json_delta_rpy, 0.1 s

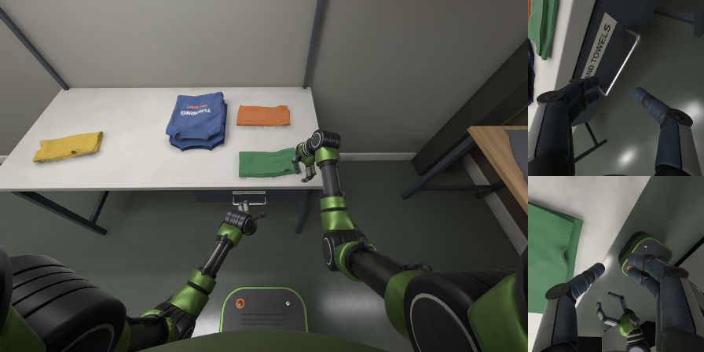R 603 -160 890, -17 1 -98, -80 -59 14, 32, tips 0 -25 145, 12 24 146, -12 24 146. L 492 72 761, 74 5 -67, -61 -39 -69, 48, tips 0 33 146, 12 -32 147, -12 -32 147. Base. Head 0 57. Camera 103 0 1663, 54 0 -84, 0 -100 0

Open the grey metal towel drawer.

{"left": {"position": {"x": 0.7, "y": 0.0, "z": -5.2}, "rotation": {"roll": 2.7, "pitch": -1.8, "yaw": -2.4}}}
